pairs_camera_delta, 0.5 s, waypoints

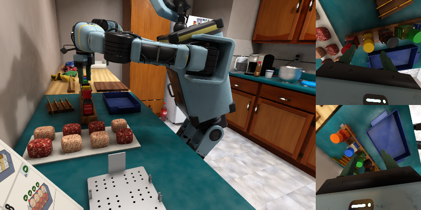R -348 -257 1064, -9 94 34, 99 6 9, 72. L -358 -125 864, -7 94 33, 4 -33 94, 72. Base. Camera 378, 7 -94 -32

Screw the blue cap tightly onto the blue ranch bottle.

R: position x=+0 y=+1 z=+0 rotation rx=+0.0 ry=+0.0 rz=-0.1 | L: position x=+40 y=-21 z=+0 | base forward=+0 left=+0 turn_left=+0.0
